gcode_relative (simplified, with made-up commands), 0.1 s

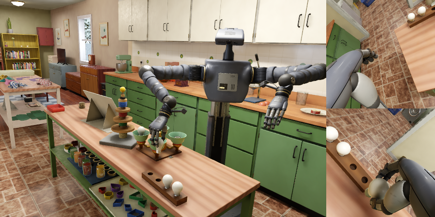R 558 -391 173, 1 -1 -100, 87 -49 1, 39, tips 15 19 124, 24 73 126, 6 73 125, -10 42 56, -22 41 51. L 574 142 317, 0 0 -100, -83 56 0, 96, tips 15 22 117, 21 -116 118, 4 -117 119, -12 -117 116, -28 -112 97. Base. Camera 1710 -279 663, -96 -8 -26, -9 100 3

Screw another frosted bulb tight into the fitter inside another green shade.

T1 G91 G1 X-19.3 Y-3.1 Z6.2 A-0.2 B0.0 C3.8 S24.4
